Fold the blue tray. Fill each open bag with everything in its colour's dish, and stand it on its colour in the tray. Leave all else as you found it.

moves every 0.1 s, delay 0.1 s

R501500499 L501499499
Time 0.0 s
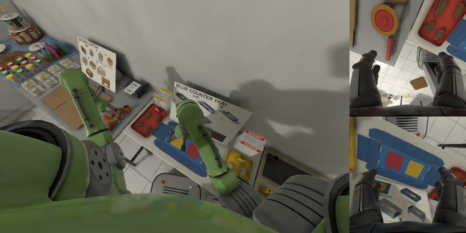C559 R511648307500600500401500515126t518426647i518574647m482574647r482426647e549610245 L410640337500600500599500485126t518574647i518426647m482426647r482574647e444605273 E509560

L501499499 B497502497
B490508488
B481517477
R497498496 B472526466
B464533457
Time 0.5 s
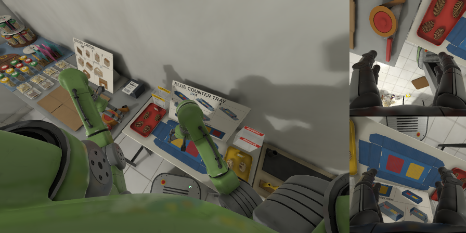C559 R511648306500600499401500515126t518426647i518574647m482574647r482426647e548610245 L410640336499600500599501485126t518574647i518426647m482426647r482574647e443605272 E509560

B457539449
B454542444
B453544441
B454544442
B456542445
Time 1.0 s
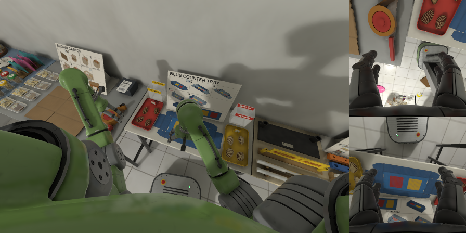C558 R511648308500600500401500515126t518426647i518574647m482574647r482426647e551610249 L410640337500600500599500485126t518574647i518426647m482426647r482574647e446605275 E509560

B460537451
B466531458
B473524468
B482516479
B492507490
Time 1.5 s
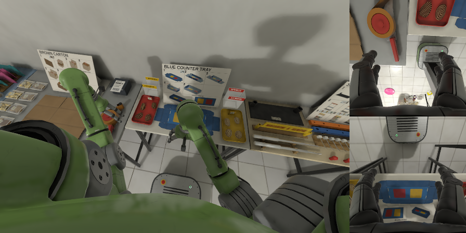C558 R512648308500600500401500515126t518426647i518574647m482574647r482426647e551610247 L411640337500600500599500485126t518574647i518426647m482426647r482574647e446605275 E509560

hold
hold
hold
hold
hold
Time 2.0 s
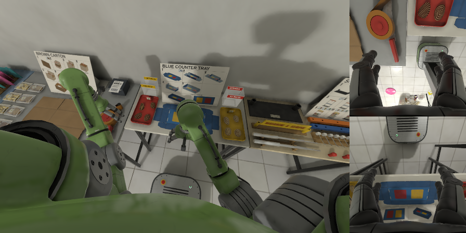C559 R511648307500600500401500515126t518426647i518574647m482574647r482426647e548610244 L410640337500600500599500485126t518574647i518426647m482426647r482574647e443605272 E509560

hold
hold
hold
R502500500
hold
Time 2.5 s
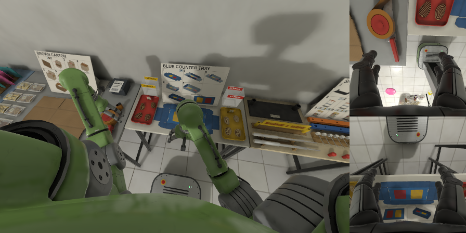C559 R511648307500600500401500515126t518426647i518574647m482574647r482426647e549610245 L410640337500600500599500485126t518574647i518426647m482426647r482574647e444605273 E509560

E495501
E480505
E464509
E461510
hold
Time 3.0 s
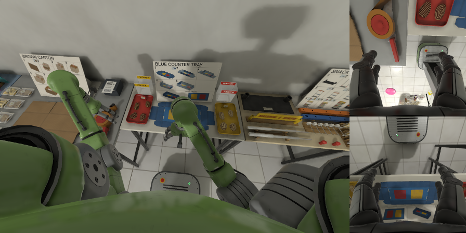C560 R504647309500600500400500504126t518426647i518574647m482574647r482426647e548610251 L400640327500600500600500496126t518574647i518426647m482426647r482574647e441605267 E503561

hold
hold
hold
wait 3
R500498499 L501498499
R500492499e500493500 L501492499e500493500
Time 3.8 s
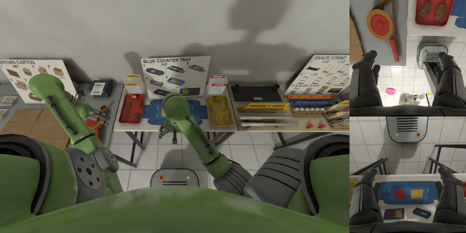C561 R500647309500600500400500499126t518426647i518574647m482574647r482426647e547610253 L396640322500600500600500501126t518574647i518426647m482426647r482574647e439605265 E500562

R501484499e500485500 L501484499e500485500
R501479499e500480500 L500478499e500479500
R501480499e500480500 L500480498e500480500
R501486499e500486500 L501486498e500487500
L501494499
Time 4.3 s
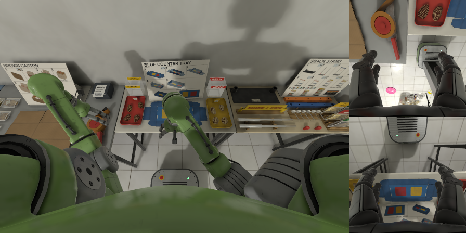C561 R500647309500600500400500499126t518426647i518574647m482574647r482426647e547609253 L396639322500600500600500501126t518574647i518426647m482426647r482574647e439604265 E500562

hold
R500500499
hold
hold
R505507507500491501500t500504500i500496500m500496500r500504500 L510505503500510500500
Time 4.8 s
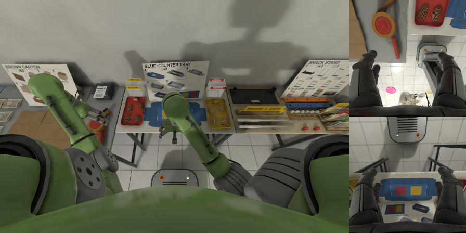C561 R500647309500600500400500499126t518426647i518574647m482574647r482426647e547609253 L396639322500600500600500501126t518574647i518426647m482426647r482574647e439604265 E500562

R510516516500481503500t500510500i500490500m500490500r500510500 L520512508500521500500
R514525525500474504500t500512500i500489500m500489500r500511500 L529519512500527500500
R516529530499471504500t500510500i500489500m500489500r500511500e496517512 L534522515500529500500e505511499
R518532534499468504500t500507500i500489500m500489500r500511500e498504508 L537525517500532500500e510516499
R519533535499466504500t500505500i500489500m500489500r500511500e500497506 L538526517501535500500e509516500
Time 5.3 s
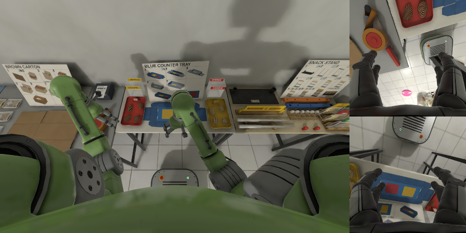C561 R505657319496600497406495465107t518439647i518562647m482562647r482438647e545618257 L406647327500600500594500465126t518574647i518426647m482426647r482574647e442610265 E500562

R519533535499465504500t500505500i500489500m500489500r500511500e499496509 L539526517501537499500e508512500
R518532535498465503500t500506500i500489500m500489500r500511500e498495512 L538525517500538499500e507508501
R518532536497465502500t500507500i500496500m500496500r500504500 L538527517500539500500
R518531538497465502500t500508500i500496500m500496500r500504500 L538527518501540500500
R518528538497467502500t500503500i500499500m500499500r500501500 L538526518501541499500
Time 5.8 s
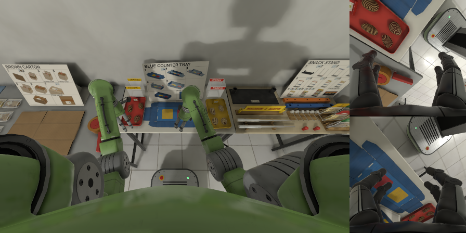C561 R514675337493599488446486417082t518448647i518546647m482546647r482454647e542615272 L426661337499600499550500414126t518574647i518426647m482426647r482574647e446617266 E500562

R518525536498469501500t500505500i500485499m500485499r500515499 L539526517500542499500
R515519530499473501500t500499500i500499500m500499500r500501500 L539525517500543499500
R511514522499477500500t500501500i500499500m500499500r500501500 L538525517501543499500
R507507512500486500500t500503500i500506500m500506500r500494500 L539525516501542499500
L539524517501541499500
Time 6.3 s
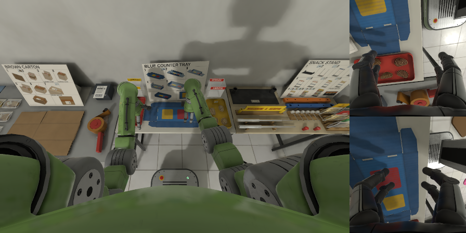C561 R522688355500598478499478402073t518453647i518541647m482541647r482459647e539616294 L449677348500600499468499405126t518574647i518426647m482426647r482574647e451626272 E500562

L540521518501540499500
L541519518501539500500
L542517519501537500500
L543515520501535499500
Re499521501 L541513520501533499500
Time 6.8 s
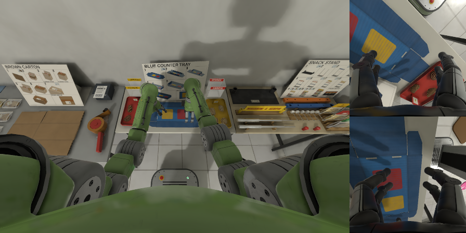C561 R523688355500598479500479402072t518456647i518544647m482544647r482456647e540617293 L468687357499600499417499445126t518574647i518426647m482426647r482574647e456627281 E500562

L539511518501531499500
L533508514501528499500
L524506511501524500500
L513503505501515500500
L504500501
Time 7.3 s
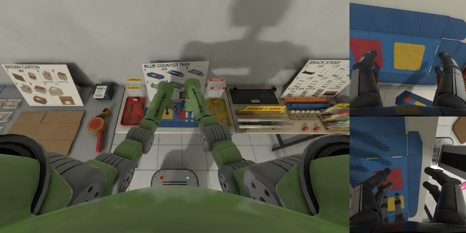C561 R522688355500598479500479402072t518456647i518544647m482544647r482456647e539617293 L487693366499600500400499496126t518574647i518426647m482426647r482574647e464624293 E500562

hold
hold
hold
hold
hold
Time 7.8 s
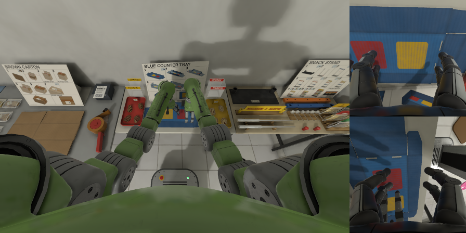C561 R522688355500598479500479402072t518456647i518544647m482544647r482456647e539617293 L488694367500600500400500501126t518574647i518426647m482426647r482574647e465624293 E500562

R500499498 L500499498
hold
Re499520501
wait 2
L497508499
R500499499499500500500 L495517499500499500500
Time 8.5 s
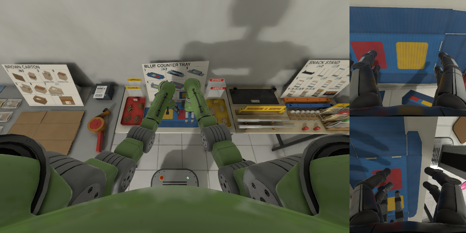C561 R522688355500598479500479402072t518456647i518544647m482544647r482456647e539617293 L488694367500600500400500501126t518574647i518426647m482426647r482574647e465624293 E500562

L496520499
R500499500498500500500 L499515498
R500499500498500500500 L500508489500500500500
R500499500497500500500 L500505479
R500500500497500500500 L501505471
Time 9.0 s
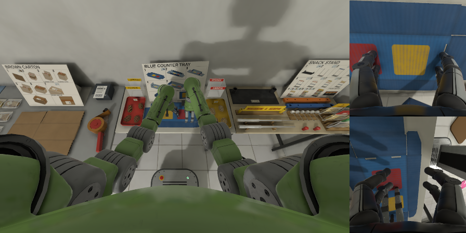C561 R523688355500597476500476403072t518456647i518544647m482544647r482456647e539615296 L487700365500600501400500500126t518575646i518425646m482425646r482575646e464626290 E500562

R500499501496500500500 L501505467
R501499501496500500500 L500505465
R501499501495500500500 L500505465t501498501i500502501m500501501r500498501
R501500501494500500500 L501505466
R501500501494500500500 L501505466m500502501
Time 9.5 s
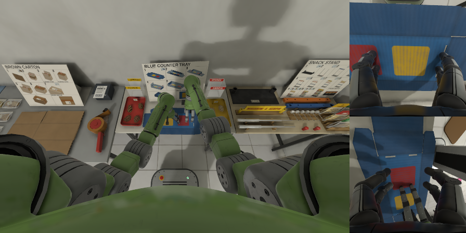C561 R523688356500595468500468405072t518456647i518544647m482544647r482456647e538611303 L488700350500600501400500500126t518575646i518425646m482425646r482575646e461632276 E500562

R501500501494500500500 L501505465r500498501
R501499501493500500500 L500505466
R501499502492500500500 L500505469i500503501
R501499502492500500500 L500505474t501498501m500502500r500497501
L500505483
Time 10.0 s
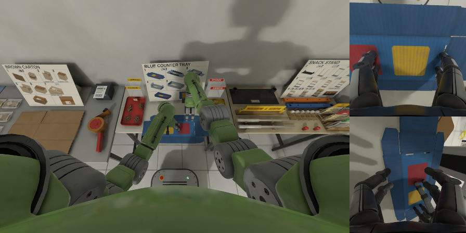C561 R523688357500590457500457410072t518456647i518544647m482544647r482456647e537606312 L489700336500600501400500500126t518575646i518425646m482425647r482575646e458634265 E500562

Lt501497501
Lm500502501
L499505495
L499505495m500503501
Li500503502r500496501
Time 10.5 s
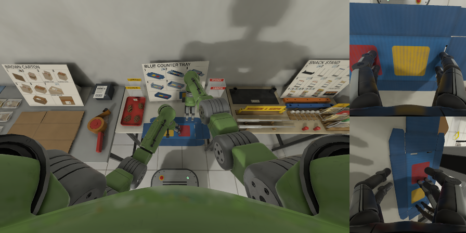C561 R524688357500588453500453412072t518456647i518544647m482544647r482456647e537604316 L489700333500600501400500500126t518575646i518425646m482425646r482575646e457634262 E500562

R500503498 L499508495503499500500t501497501i500504502m500503501
R501509498 L499512494511499500500
R501513495 L499513493517500500500t501496501m500503502r500496502
R500514493 L499514494519500500500
R500512489 L498514496515500500500r500495503
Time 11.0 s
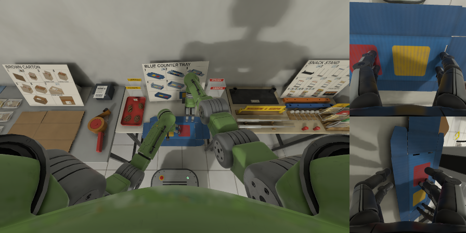C561 R524691356500588453500453412072t518456647i518544647m482544647r482456647e537605317 L489700333500599515400500500126t519575646i518425646m482426646r482576645e454636256 E500562

R500506485e502518480 L498514497t500495502r500494502
R500502485 L499514499497499501500t500494503i500505502r500494503e502504503
R500501491 L499514500487499500500m500503501r500494503
R500501495 L499514500481500500500r500493503
R500500495 L498514500479500501500t501493503
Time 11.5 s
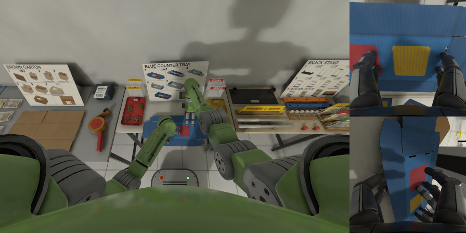C561 R524694350500589454500454411075t518453647i518544647m482544647r482456647e538612309 L489700334500598519400500500126t518576646i518426647m482426647r482576646e454637256 E500562

R500497493500500500500t500505500 L498514499483499500500
R500493490503500500500t500506499 L498514498490499500500r500492502
R499490487507500500500t500504500i500497500m500497500r500503500 Lt500493502r500491502
R499489484509500499500t500509500i500487499m500487499r500515499 Lr500491503
R500492483509500499500t500514499i500478497m500478497r500526496 Lt500493502
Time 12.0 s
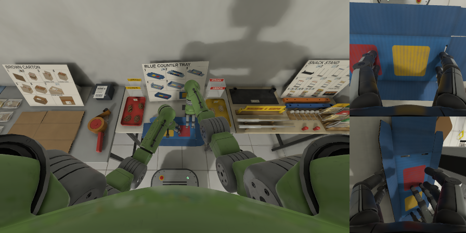C561 R524692346500591459500459409074t519454646i518544647m482544647r482454647e539615299 L489701334500600501400500500126t519575647i518426647m482425646r482576645e457635263 E500562

R500496482510500500500i500481497m500481497r500527496 Li500505501m500505502r500491504
R500501481510500500500t500512499i500488498m500488498r500521497 L499511496
R500505481509500500500i500498500m500498500r500510499 L499506496r500490504
R500505498508500500500t500498501i500511503m500511503r500495502 L499504503i500506502m500506502
R500500529506500500500t500491501i500518503m500518503r500486502 L499504516
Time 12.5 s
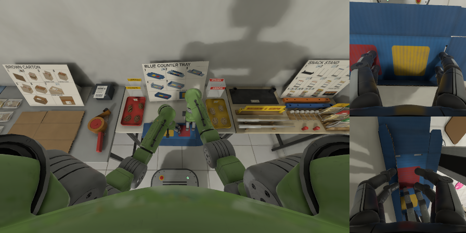C561 R524691337500598478500478402037t518470646i518523644m482523644r482472645e543623276 L489700334500600500400500500126t518574647i518426646m482425646r482574647e457635264 E500562

R504499546505500500500t500487501i500519502m500519502r500479501 L499504523
R512502543r500482499 L499505521i500504502m500505502
R518506534502500500500r500492500 L500505516t500496502m500504502r500494503
R519506529503500500500r500501500 L500505512r500495502
R523506523503500500500r500505500 L499505509t499497501i500503502
